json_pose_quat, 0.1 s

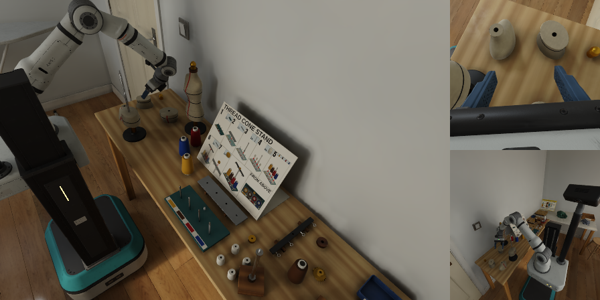R 112 -525 165, 55 28 -79, 45 -90 0, 80. Base. Camera -1047 -66 919, 55 -47 -69, -61 -79 5
{"arm": {"position": [0.112, -0.525, 0.165], "rotation": [0.076, -0.921, -0.216, -0.314], "gripper": 0.080}, "base": [0.000, 0.000, 0.000]}

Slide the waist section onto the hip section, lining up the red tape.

{"arm": {"position": [0.154, -0.552, 0.143], "rotation": [0.096, -0.899, -0.273, -0.329]}}
